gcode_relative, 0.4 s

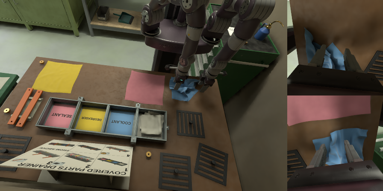R 303 19 60, 1 1 -100, -100 1 -1, 51. L 298 190 59, 0 0 -100, 100 0 0, 52. Base. Camera 890 -208 812, -53 2 -85, -9 99 8

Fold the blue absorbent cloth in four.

T1 G91 G1 X-0.2 Y0.6 Z-0.1 A0.0 B0.3 C0.0 S48.5
T2 G91 G1 X-0.2 Y0.7 Z-0.1 A0.0 B0.0 C0.0 S50.7
